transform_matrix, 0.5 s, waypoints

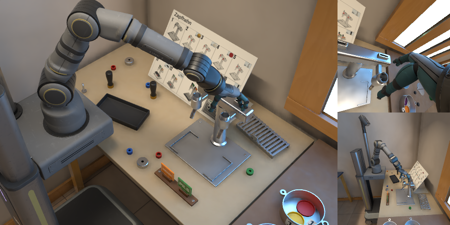R 403 -385 281, 1 0 -100, 80 -60 0, 81, tips 13 -10 103, 20 86 105, 5 87 105. Base. Camera -339 -879 1198, 48 48 -73, 72 -70 1
matrix: 0.599 0.800 0.006 0.403 0.800 -0.599 0.003 -0.385 0.006 0.003 -1.000 0.281; gripper: 0.081; thumb: 0.013 -0.010 0.103; index: 0.020 0.086 0.105; middle: 0.005 0.087 0.105
base: 0.000 0.000 0.000

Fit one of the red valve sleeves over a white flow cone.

matrix: 0.475 0.880 -0.012 0.406 0.880 -0.475 -0.017 -0.330 -0.020 -0.003 -1.000 0.290; gripper: 0.058; thumb: 0.013 0.006 0.105; index: 0.020 0.075 0.105; middle: 0.005 0.075 0.105
